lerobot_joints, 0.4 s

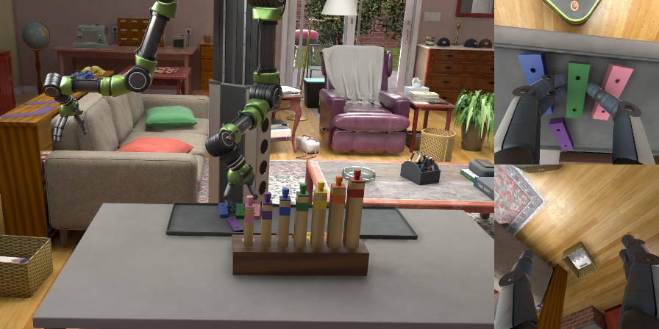R joints 55 13 78 -35 -112 -62, 274 -600 114, 0 0 -100, 100 0 0, 126, tips 0 -75 146, 12 74 147, -12 74 147. L joints 3 -10 88 -35 -99 -59, 341 298 22, 0 0 -100, -54 84 0, 26, tips 0 22 145, 12 -21 147, -12 -20 147. Torso joints 786. Base. Camera 1790 1198 722, -81 -49 -31, -53 85 3
{"right_j1.pos": 55.1, "right_j2.pos": 12.6, "right_j3.pos": 78.3, "right_j4.pos": -34.7, "right_j5.pos": -112.4, "right_j6.pos": -62.4, "right_grip.pos": 100, "right_thumb_x.pos": 0.0, "right_thumb_y.pos": -74.8, "right_thumb_z.pos": 145.6, "right_index_x.pos": 11.5, "right_index_y.pos": 73.6, "right_index_z.pos": 146.7, "right_middle_x.pos": -11.5, "right_middle_y.pos": 73.6, "right_middle_z.pos": 146.7, "left_j1.pos": 3.5, "left_j2.pos": -10.0, "left_j3.pos": 88.1, "left_j4.pos": -34.5, "left_j5.pos": -98.7, "left_j6.pos": -59.5, "left_grip.pos": 21, "left_thumb_x.pos": 0.0, "left_thumb_y.pos": 22.4, "left_thumb_z.pos": 145.3, "left_index_x.pos": 11.5, "left_index_y.pos": -20.9, "left_index_z.pos": 146.8, "left_middle_x.pos": -11.5, "left_middle_y.pos": -20.5, "left_middle_z.pos": 146.8, "t1.pos": 786.4, "forward.pos": 0.0, "left.pos": 0.0, "turn_left.pos": 0.0}

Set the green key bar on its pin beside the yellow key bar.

{"right_j1.pos": 55.1, "right_j2.pos": 12.6, "right_j3.pos": 78.3, "right_j4.pos": -34.7, "right_j5.pos": -112.4, "right_j6.pos": -62.4, "right_grip.pos": 100, "right_thumb_x.pos": 0.0, "right_thumb_y.pos": -74.8, "right_thumb_z.pos": 145.6, "right_index_x.pos": 11.5, "right_index_y.pos": 73.6, "right_index_z.pos": 146.8, "right_middle_x.pos": -11.5, "right_middle_y.pos": 73.6, "right_middle_z.pos": 146.8, "left_j1.pos": 5.2, "left_j2.pos": -10.4, "left_j3.pos": 92.8, "left_j4.pos": -35.6, "left_j5.pos": -101.3, "left_j6.pos": -63.4, "left_grip.pos": 6, "left_thumb_x.pos": 0.0, "left_thumb_y.pos": 4.4, "left_thumb_z.pos": 137.7, "left_index_x.pos": 11.5, "left_index_y.pos": -7.7, "left_index_z.pos": 141.8, "left_middle_x.pos": -11.5, "left_middle_y.pos": -5.8, "left_middle_z.pos": 141.3, "t1.pos": 786.3, "forward.pos": 0.0, "left.pos": 0.0, "turn_left.pos": 0.0}
